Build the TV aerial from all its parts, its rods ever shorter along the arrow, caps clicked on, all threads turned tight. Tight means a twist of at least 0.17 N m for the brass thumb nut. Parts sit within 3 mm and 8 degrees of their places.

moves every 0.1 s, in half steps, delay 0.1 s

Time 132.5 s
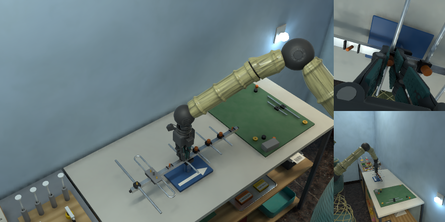C542 R518827532500600500579500561012e618701541

R500506500
R500496500
R500494500
R500492500
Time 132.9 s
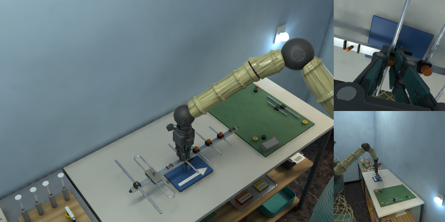C542 R518827532500600500579500561012e618701541

hold
hold
R500492500500500500518
hold
hold
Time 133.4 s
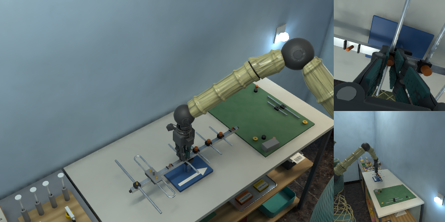C542 R518825532500600500579500561029e618701541

hold
R500492500
R500470500
R513452506500502500506
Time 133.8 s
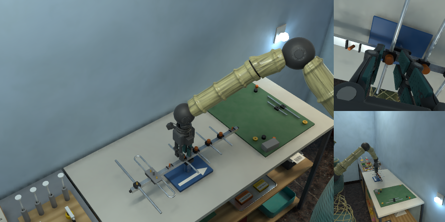C542 R518822532500600500579500561030e620699541

R537444517e548466514
R562454531e566464525
R581478544500502500500e573468530
R588496549500504500500e574474532
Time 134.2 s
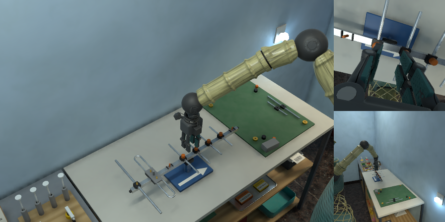C542 R531814538500600500580500560036e633692545

R590502549e574478532
R590504547501502498500e572482531
R590508547501502498500
R590512549500502500500
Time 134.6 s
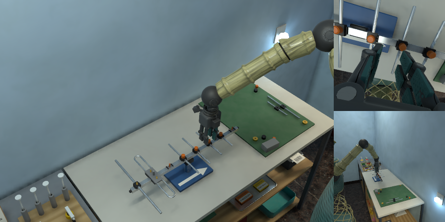C542 R551815549500600500581500559036e649687552

R588516549500504500500
R588520547e567498528
R587526546501502498500e566504532
R586530548501502498500
